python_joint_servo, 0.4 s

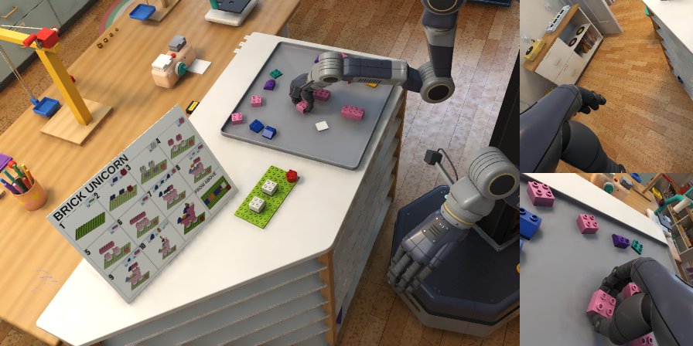R joints 52 2 -23 104 -29 -82 52, 351 -450 23, 0 0 -100, 14 -99 0, 27, tips 15 28 124, 24 69 125, 6 70 124, -10 41 58, -21 40 53. L joints 46 52 -52 107 35 -98 26, 516 231 235, 0 0 -100, -100 0 0, 96, tips 15 12 123, 21 -106 124, 4 -106 125, -13 -107 122, -28 -104 102. Torso joints 572. Base. Camera 909 553 1139, -22 -59 -78, -86 49 -14
right.servo_j([0.901, 0.028, -0.410, 1.812, -0.498, -1.439, 0.902])
right.gripper.move(0.027)
right.move_thumb(0.015, 0.028, 0.124)
right.move_index(0.024, 0.069, 0.125)
right.move_middle(0.006, 0.070, 0.124)
right.move_ring(-0.010, 0.041, 0.058)
right.move_little(-0.021, 0.040, 0.053)
left.servo_j([0.800, 0.914, -0.906, 1.875, 0.605, -1.714, 0.456])
left.gripper.move(0.096)
left.move_thumb(0.015, 0.012, 0.123)
left.move_index(0.021, -0.106, 0.124)
left.move_middle(0.004, -0.106, 0.125)
left.move_ring(-0.013, -0.107, 0.122)
left.move_little(-0.028, -0.104, 0.102)
torso.move(0.572)
base.move(0.000, 0.000, 0.000)

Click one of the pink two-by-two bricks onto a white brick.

right.servo_j([0.835, 0.130, -0.445, 1.876, -0.480, -1.617, 0.901])
right.gripper.move(0.012)
right.move_thumb(0.016, 0.046, 0.119)
right.move_index(0.022, 0.060, 0.123)
right.move_middle(0.006, 0.061, 0.122)
right.move_ring(-0.011, 0.042, 0.056)
right.move_little(-0.021, 0.041, 0.052)
left.servo_j([0.800, 0.914, -0.906, 1.874, 0.605, -1.713, 0.455])
